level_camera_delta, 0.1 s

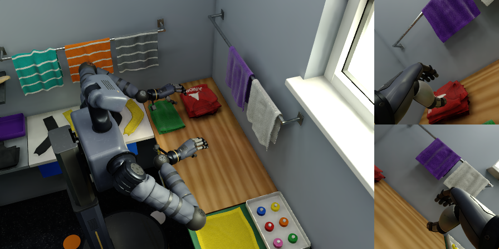R 48 1417 1179, 65 68 34, 54 -73 43, 60, tips 15 9 124, 21 84 125, 4 84 126, -13 85 122, -28 86 109. L -49 1417 1549, 64 73 25, -68 69 -26, 61, tips 15 -9 125, 21 -84 125, 4 -84 125, -12 -85 122, -28 -87 110. Base. Camera 2397, 0 73 69, 100 1 0

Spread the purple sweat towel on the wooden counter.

R515486517503499490501t500500500i500500500m500500500r500500500l500500500 L518486493505498488499t500500500i500500500m500500500r500500500l499500500 B500500500
